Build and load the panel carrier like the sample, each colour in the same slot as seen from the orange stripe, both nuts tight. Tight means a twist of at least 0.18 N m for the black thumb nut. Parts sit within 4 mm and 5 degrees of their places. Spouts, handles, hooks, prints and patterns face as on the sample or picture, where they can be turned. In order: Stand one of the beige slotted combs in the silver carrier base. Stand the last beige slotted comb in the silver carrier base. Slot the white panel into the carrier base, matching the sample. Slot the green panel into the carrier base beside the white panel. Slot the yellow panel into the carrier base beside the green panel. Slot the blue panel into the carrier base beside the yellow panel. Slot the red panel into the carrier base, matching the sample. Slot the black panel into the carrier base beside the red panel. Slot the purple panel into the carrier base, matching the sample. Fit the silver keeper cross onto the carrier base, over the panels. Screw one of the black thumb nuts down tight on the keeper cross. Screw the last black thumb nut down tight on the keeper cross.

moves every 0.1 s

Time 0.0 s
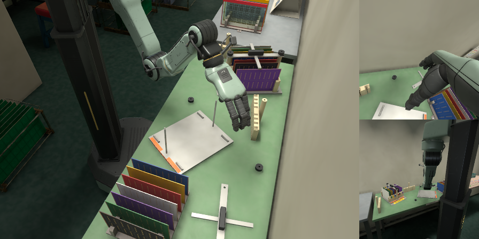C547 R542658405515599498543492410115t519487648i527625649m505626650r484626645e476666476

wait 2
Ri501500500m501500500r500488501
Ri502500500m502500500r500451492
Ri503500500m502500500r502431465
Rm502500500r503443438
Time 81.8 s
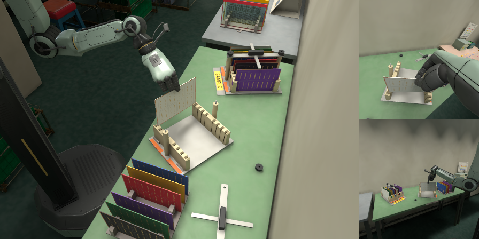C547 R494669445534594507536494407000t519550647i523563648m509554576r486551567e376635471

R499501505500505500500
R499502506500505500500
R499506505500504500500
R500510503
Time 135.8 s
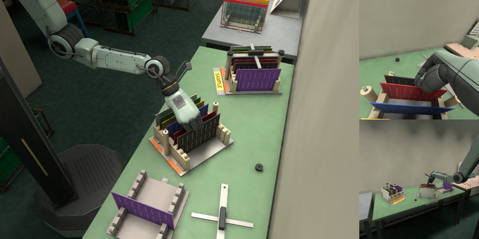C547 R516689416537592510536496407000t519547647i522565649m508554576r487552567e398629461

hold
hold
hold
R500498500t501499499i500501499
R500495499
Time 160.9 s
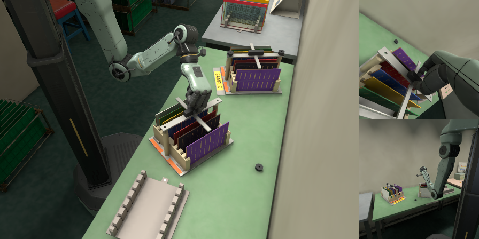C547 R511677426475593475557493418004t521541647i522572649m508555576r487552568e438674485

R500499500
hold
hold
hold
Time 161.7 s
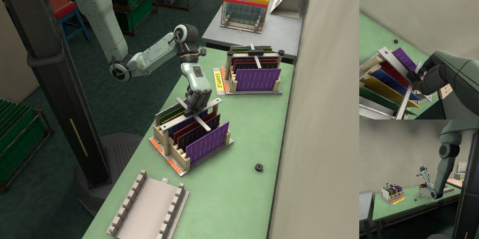C547 R511677426474593475557494418004t522540647i522572649m508555576r487552568e439674485

hold
hold
hold
R500499501500499500500
R499499500501497501500
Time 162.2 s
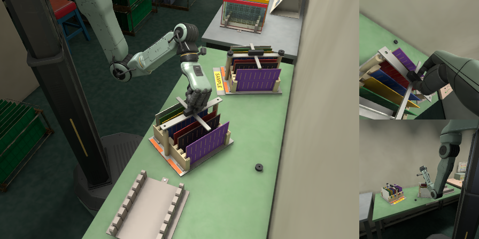C547 R511676426474593475557494418004t522540647i522572649m508555576r487552568e439674485

R499499500501496501500
R499498500500497500500
R499499500500498500500
hold
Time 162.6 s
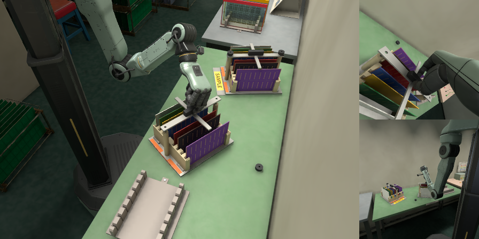C547 R510676426475593474561495421004t522540647i523572649m508555576r487552568e438674485

hold
hold
R500500500
R500502500501500501500
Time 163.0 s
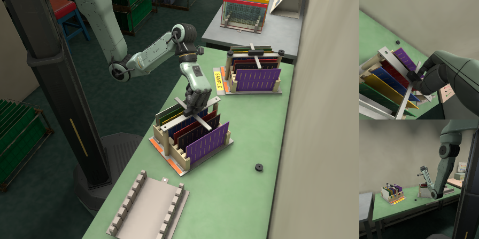C547 R510676426475593474561495421004t522540647i523572649m508555576r487552568e438674485

R500504501
R501504501
R500504500
R500504500
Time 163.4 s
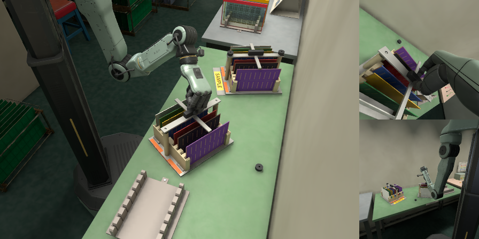C547 R510679426474593475561496421004t522540647i523572649m508555576r487552568e437674485

R500505501
R500505501
R500503500
R500501500
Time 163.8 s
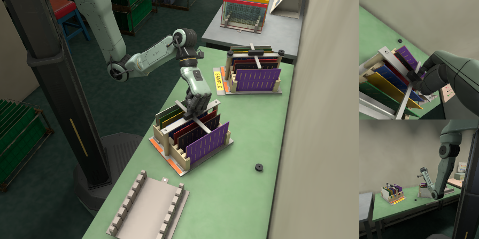C547 R510681426474593475561496421004t522540647i523572649m508555576r487552568e436675485

hold
hold
Rt501517495i502483494
Rt500507498i500493498
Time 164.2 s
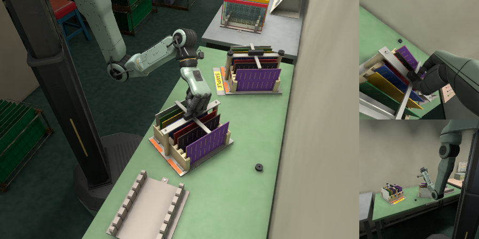C547 R510681426474593475561496421004t522540648i522572649m508555576r487552568e436675485

R500498500t500500499i500501500
R500496500t500499500
R500490500
R500483500t501500500i500501500
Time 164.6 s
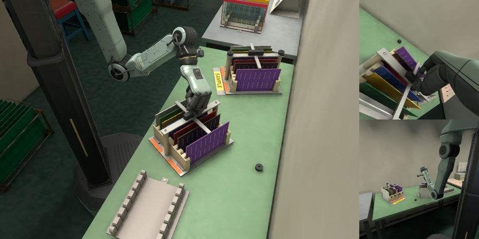C547 R510678426474593475561496421007t521538648i522574649m508555576r487552568e437674485

R504473498t501498500i500502500
R510467494t499494500i499505500m500499504r500498504
R523480487503498498500t498494501i498505501m500499507r500499506
R535499481505497496500m500500507r500499506
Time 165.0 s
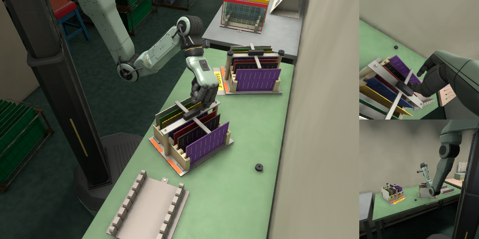C547 R518668422477595477563497422014t521533648i521579650m508553581r487551573e448671480

R539512477505497495500t499495501i499505501m500500504r500499506
R539518477505497495500t499493500i499507500m500500503r500498505
R539521478505497495500m500500503r500498504
R540522478505497494500
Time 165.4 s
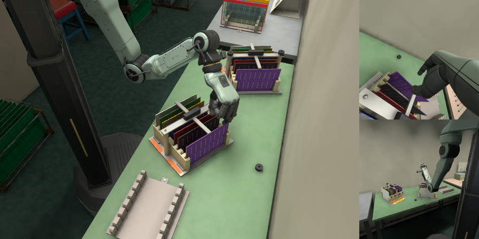C547 R536676412483597484566499425025t519526648i520586650m508553586r487548579e457667473

R540522478505497494500m500500503
R539522478505497494500r500500501
R539522478504497494500
R539522478504497494500m500499502
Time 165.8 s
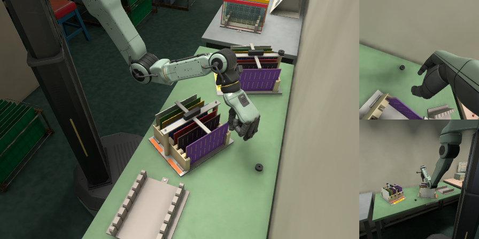C547 R554686403490599491569501428026t519525648i520587650m508553588r487548580e465662466

R539523478505497493500
R537525479506497493500
R532530482505497494500
R527534485503498495500
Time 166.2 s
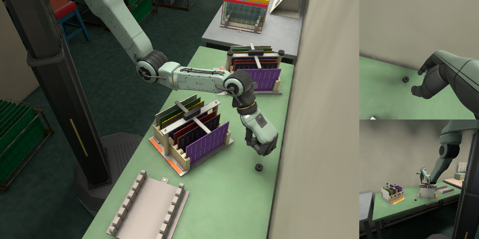C547 R570698394497600500572502431025t519525648i520587650m508552590r487548580e473653458

R520537489
R514539493500499498500
R507534497
R502525499
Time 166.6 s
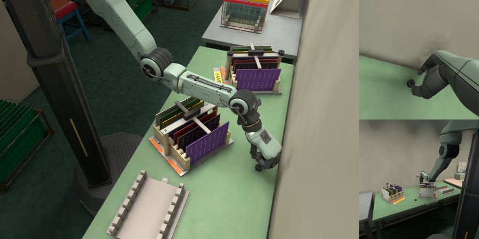C547 R575712391499600501573501432025t519525648i520587650m508552590r487548580e478648454

R500514501
hold
hold
hold
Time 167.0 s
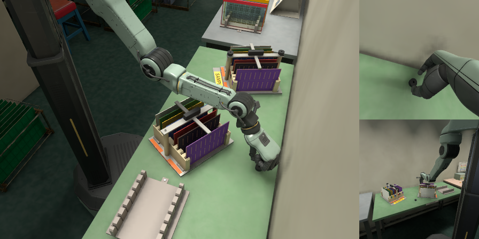C547 R575714391500600500573500432025t519525648i520587650m508552590r487548580e478648454

R500508500
R500515500t500501501i500497500
R500516500t500504500i500495500
R500513500t500501500i500498500
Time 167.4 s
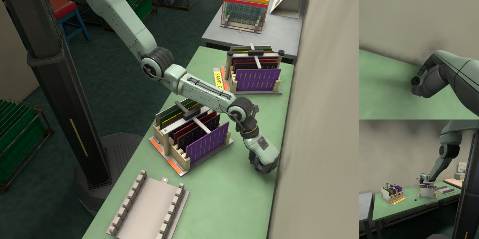C547 R575720391499600500573501432021t519527649i520584650m508552590r487548580e478647454

R500507500t500506499i500494499m500500499r500500499
Rt500501500i500499500m499500500r500501500
Ri500498500r500501500
Rt500504499i501495499m500500499r500500499
Rt500502500i500497500m500500501r500499500
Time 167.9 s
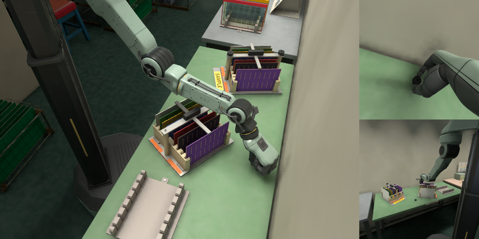C547 R575721391500600500573500432017t520530648i520580650m508552589r487549579e479647453

Rt500504500i500496500
Ri500497501r500500501
Rt500503500i501496500
Rt500501500i500498499m500501500
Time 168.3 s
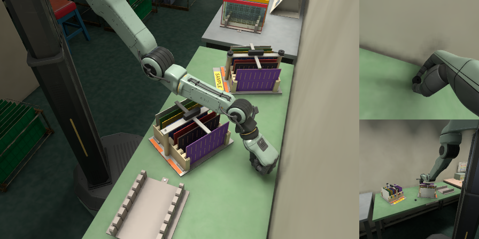C547 R575721391500600500573500432012t520533648i521577651m508552590r487548580e479647453

Rt500504499i500495498m500500498r500500498
Rt501508498i501492498m500499496r500500496
Rt501510498i501492498m500500496
Ri501491498m500500496r500500496
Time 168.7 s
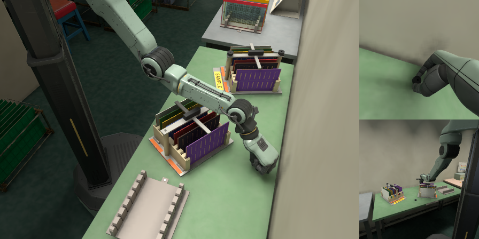C547 R575722391500600500573500432011t520534648i521576650m508552586r487548576e479647453

Rt501510498m500500496r500500497
Rm500500496r500500497
Rm500500496r500501497
R500499500
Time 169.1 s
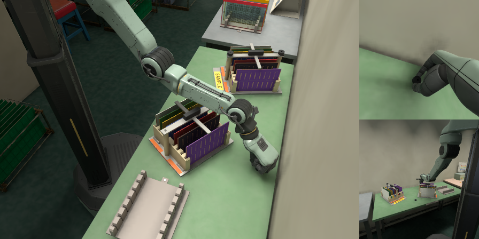C547 R575721391500600500573500432011t519534648i521576650m508552581r487549572e479647453

R500493500m500500496r500501497
R499484501
R498472502m500501497r500501497
R496462505
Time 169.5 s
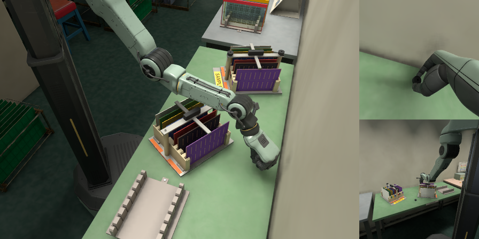C547 R575714392500600500573500432011t519534648i521576650m508553577r487550569e477649455

R493459510
R490460514m500501499r500501499
R487465517500495500500
R485470520501490500500
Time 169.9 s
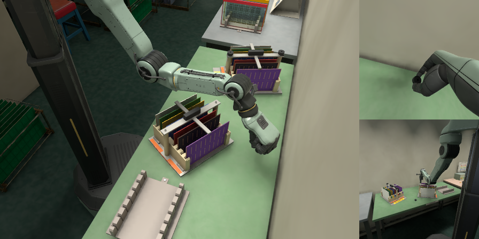C547 R571697397501600499575499434011t519534648i521576650m508554576r487551567e472654459

R481476523501486501500
R479479527500483501500
R476480531501483501500
R473480535501484501500
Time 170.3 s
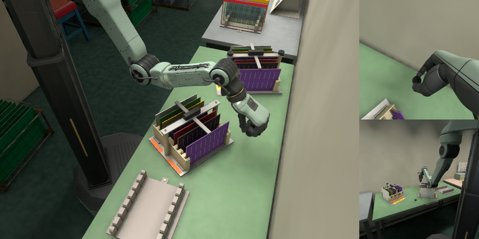C547 R561687409501600499588499453011t519534648i521576650m508554576r487551567e464661462

R472481537501484501500
R472481537501484501500
R472481537501484501500
R472482537501483501500
